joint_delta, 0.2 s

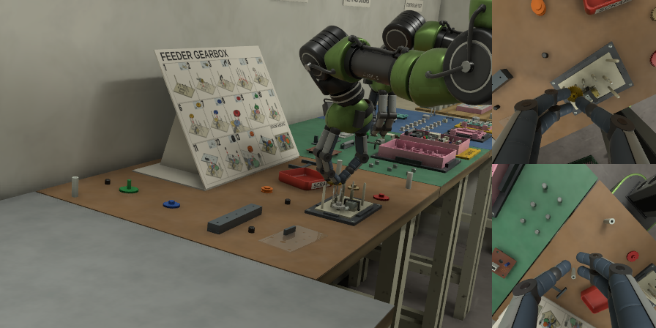R joints 4 -17 115 -27 -68 -136, 403 -289 117, -1 0 -100, -71 70 0, 8, tips 0 -13 145, 12 12 147, -12 12 147. L joints -25 -6 98 36 -100 80, 359 28 74, 5 5 -100, -63 -78 -7, 4, tips 0 10 144, 12 -13 147, -12 -8 145. Torso joints 739. Base. Camera -87 1169 391, 48 -84 -25, -86 -51 9

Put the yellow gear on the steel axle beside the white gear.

R500500500500500500501t500500500i500500500m500500500 L500498496499505497496t500497499i500504498m500499500 B500500500
